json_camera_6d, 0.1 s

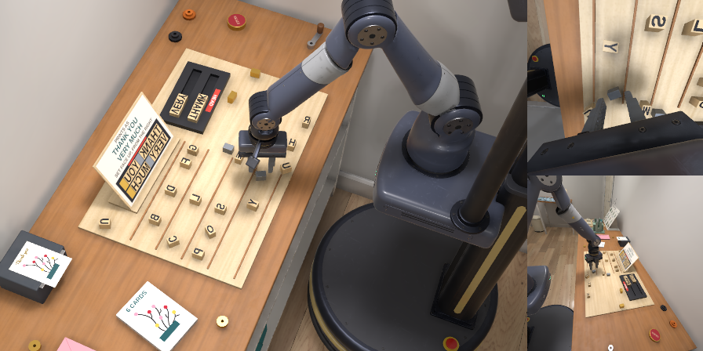R -7 -21 1873, -5 54 84, -100 -2 -4, 36. Base. Camera 1617, 4 -55 -84
{"arm": {"position": [-0.007, -0.021, 1.873], "rotation": [0.010, 0.839, -0.545, -0.999, -0.017, -0.043], "gripper": 0.036}, "base": [0.000, 0.000, 0.000]}

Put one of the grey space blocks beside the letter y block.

{"arm": {"position": [-0.009, -0.010, 1.886], "rotation": [0.105, 0.836, -0.538, -0.993, 0.064, -0.095], "gripper": 0.036}, "base": [0.000, 0.000, 0.000]}
